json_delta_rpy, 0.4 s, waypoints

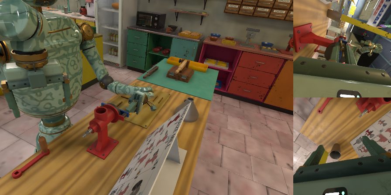R 410 -288 340, 0 0 -100, 50 87 0, 110. L 488 40 152, 1 -100 1, 10 1 99, 16. Base. Camera 799 -523 622, -32 80 -51, 90 43 10

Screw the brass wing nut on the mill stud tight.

{"right": {"position": {"x": -0.2, "y": 0.7, "z": 0.3}, "rotation": {"roll": -0.4, "pitch": -0.2, "yaw": 0.3}}, "left": {"position": {"x": -1.0, "y": 0.4, "z": -0.3}, "rotation": {"roll": 0.3, "pitch": -18.6, "yaw": 0.0}, "grip": 0.00}, "base": {"forward": 0.2, "left": -0.1, "turn_left": 0.0}}
